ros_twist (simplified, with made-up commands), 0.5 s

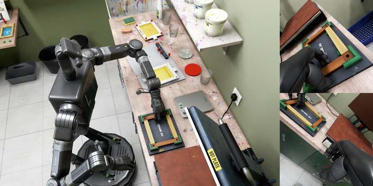R 299 -362 142, 0 0 -100, 91 42 0, 39, tips 15 20 124, 21 74 125, 4 74 125, -12 74 122, -27 76 109. L 442 30 34, -1 -1 -100, -33 94 -1, 39, tips 15 -20 125, 24 -73 126, 6 -74 125, -10 -41 65, -21 -39 58. Base. Camera 492 -830 1383, -10 61 -79, 99 10 -5

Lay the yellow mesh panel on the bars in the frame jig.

right_twist: {linear: {x: 0.000, y: 0.000, z: 0.000}, angular: {x: 0.00, y: 0.00, z: 0.00}}
right_gripper: {position: 0.039}
right_thumb: {thumb_x: 0.000, thumb_y: 0.000, thumb_z: 0.000}
right_index: {index_x: 0.000, index_y: 0.000, index_z: 0.000}
right_middle: {middle_x: 0.000, middle_y: 0.000, middle_z: 0.000}
right_ring: {ring_x: 0.000, ring_y: 0.000, ring_z: 0.000}
right_little: {little_x: 0.000, little_y: 0.000, little_z: 0.000}
left_twist: {linear: {x: -0.001, y: 0.000, z: 0.022}, angular: {x: 0.00, y: 0.00, z: 0.00}}
left_gripper: {position: 0.039}
left_thumb: {thumb_x: 0.000, thumb_y: 0.000, thumb_z: 0.000}
left_index: {index_x: 0.000, index_y: 0.000, index_z: 0.000}
left_middle: {middle_x: 0.000, middle_y: 0.000, middle_z: 0.000}
left_ring: {ring_x: 0.000, ring_y: 0.000, ring_z: 0.002}
left_little: {little_x: 0.000, little_y: 0.000, little_z: 0.002}
cmd_vel: {linear: {x: 0.000, y: 0.000}, angular: {z: 0.000}}
